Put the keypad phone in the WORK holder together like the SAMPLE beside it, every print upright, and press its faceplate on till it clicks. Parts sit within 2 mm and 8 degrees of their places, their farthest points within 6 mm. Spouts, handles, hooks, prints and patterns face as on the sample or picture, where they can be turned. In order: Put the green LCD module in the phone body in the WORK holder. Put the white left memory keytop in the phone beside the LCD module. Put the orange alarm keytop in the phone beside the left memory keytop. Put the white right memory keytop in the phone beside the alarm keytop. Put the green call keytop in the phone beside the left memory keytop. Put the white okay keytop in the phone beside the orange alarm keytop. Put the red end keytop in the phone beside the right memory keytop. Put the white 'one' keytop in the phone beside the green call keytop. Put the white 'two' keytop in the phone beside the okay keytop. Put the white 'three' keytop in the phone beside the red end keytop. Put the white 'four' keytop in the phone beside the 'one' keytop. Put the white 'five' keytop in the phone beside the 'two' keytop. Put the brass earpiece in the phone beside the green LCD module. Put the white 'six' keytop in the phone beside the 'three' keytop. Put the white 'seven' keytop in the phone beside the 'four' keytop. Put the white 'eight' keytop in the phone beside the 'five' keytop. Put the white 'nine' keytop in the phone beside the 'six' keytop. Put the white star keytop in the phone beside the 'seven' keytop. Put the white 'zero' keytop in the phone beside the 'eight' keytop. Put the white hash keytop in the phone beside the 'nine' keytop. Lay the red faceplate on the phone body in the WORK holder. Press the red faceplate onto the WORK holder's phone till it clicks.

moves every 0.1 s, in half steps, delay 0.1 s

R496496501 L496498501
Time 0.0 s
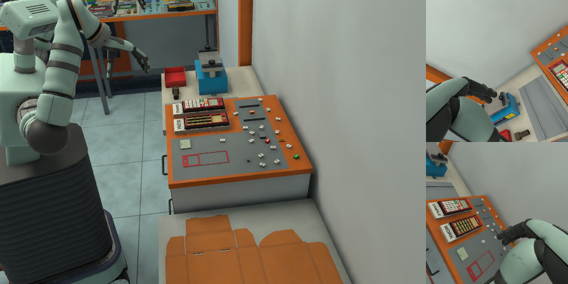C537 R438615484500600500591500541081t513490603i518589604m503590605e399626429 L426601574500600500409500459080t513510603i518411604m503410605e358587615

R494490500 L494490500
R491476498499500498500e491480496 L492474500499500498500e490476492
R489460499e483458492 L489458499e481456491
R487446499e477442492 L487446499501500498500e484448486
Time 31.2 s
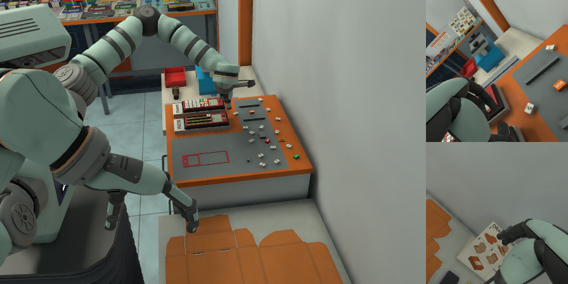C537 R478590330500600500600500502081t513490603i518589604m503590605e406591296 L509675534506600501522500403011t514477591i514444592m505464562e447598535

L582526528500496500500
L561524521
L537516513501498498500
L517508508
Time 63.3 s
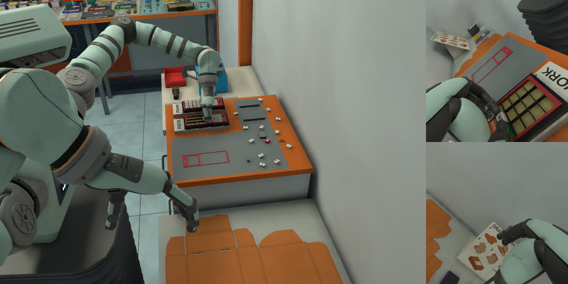C537 R478590330500600500600500502081t513490603i518589604m503590605e406591296 L487680522490600498483500599005t514474590i515450592m505464558e423611552

L498494499t500499500i500501500
Lt500501500i500499500
L498494501t500502500i500498500
L500490500500504500500t500503500i500497500
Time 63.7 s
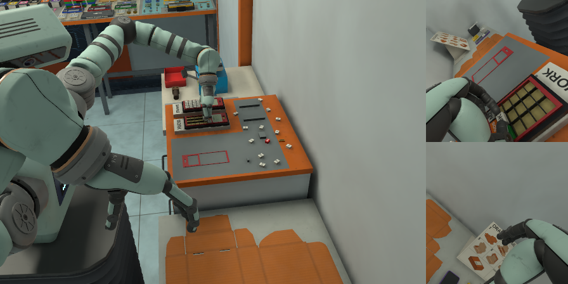C537 R478590330500600500600500502081t513490603i518589604m503590605e406591296 L487679522490600498483500599005t514475590i515450592m505464558e423611552

L503484497500510500500t500505500i499493500m500500502
L511474493499524498500t500503500m500500503
L516470490499540498500m500500503
L523478486500556500500m500500503e569504471
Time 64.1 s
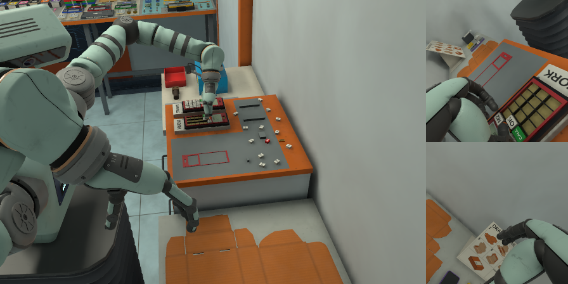C537 R478590330500600500600500502081t513490603i518589604m503590605e406591296 L489676521491600499497501600013t514479590i514443592m505464560e425611551

L528488482502568499500e583506462
L532494481502574499500e587508452
L532496481500574500500e585504445
L530496482499574498500
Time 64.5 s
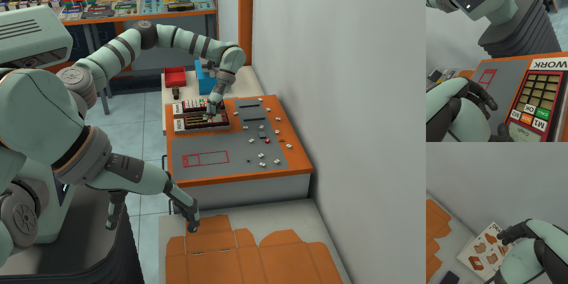C537 R478591330500600500600500502081t513490603i518589604m503590605e406591296 L496674518492600504547500588013t514479590i514442592m505464562e441612543

L530496482499576498500
L530496482502576499500
L530498482502576499500
L530498482499576498500
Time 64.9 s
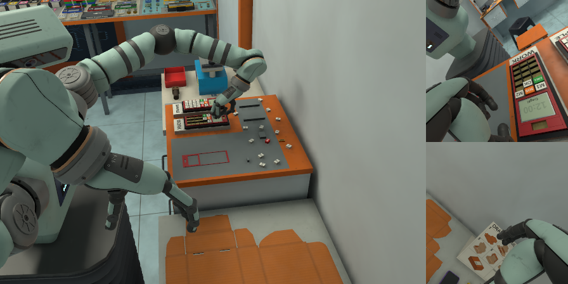C537 R478590330500600500600500502081t513490603i518589604m503590605e406591296 L503674514496600507588500548013t514479590i514442592m505464562e457611530

L530498482499576498500
L529498484500576500500
L529496484500574500500
L529496484499574498500
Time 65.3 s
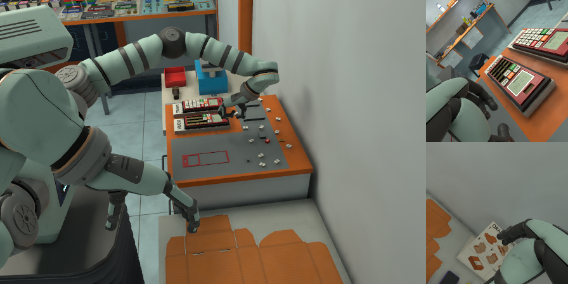C537 R478590330500600500600500502081t513490603i518589604m503590605e406591296 L511674510500600508600501493013t514479590i514442592m505464562e466608516

L529498484499576498500
L531498484500576500500
L531498486500574500500
L531498486500574500500
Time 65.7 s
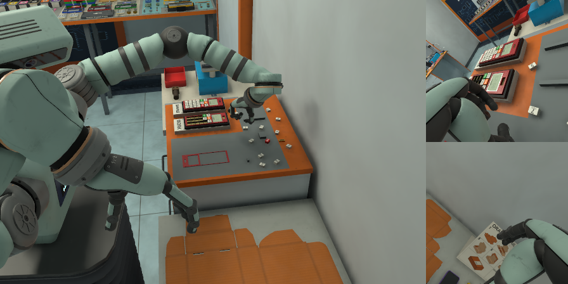C537 R478590330500600500600500502081t513490603i518589604m503590605e406591296 L518674506504600506579500439013t514479590i514442592m505464562e469605508

L531496486500574500500
L529496486498574501500
L529498486498574501500
L531498486499574498500
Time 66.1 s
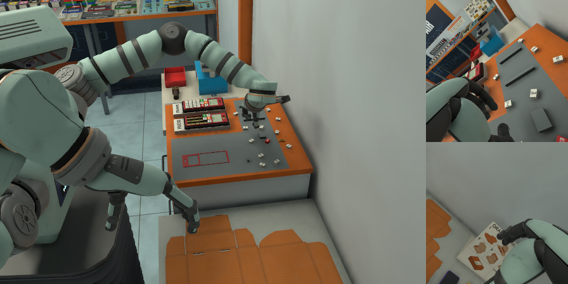C537 R478590329500600500600500502081t513490603i518589604m503590605e406591296 L526674503505600502534500406013t514479590i514442592m505464562e468601506

L531500486499574498500
L529508486498574501500
L529516486498572501500
L526524487500560500500
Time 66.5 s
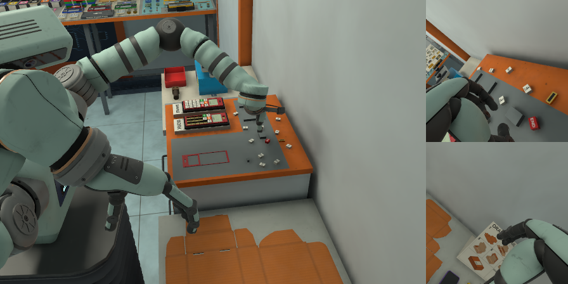C537 R478590329500600500600500502081t513490603i518589604m503590605e406591296 L533675499505600499477500403013t514479590i514442592m505464562e466599510

L519528493500548500500
L512522497499530498500
L504512499498514499500
hold
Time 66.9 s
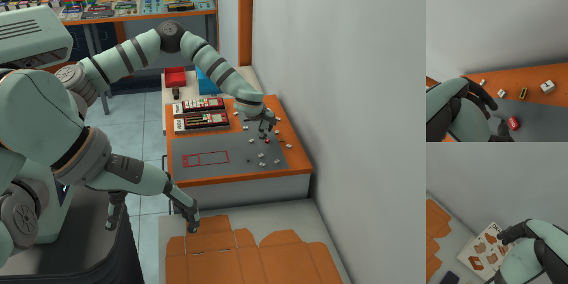C537 R478590330500600500600500502081t513490603i518589604m503590605e406591296 L537681497504600498448501414013t514479590i514442592m505464562e466602513

hold
L498498501500500500500
hold
hold
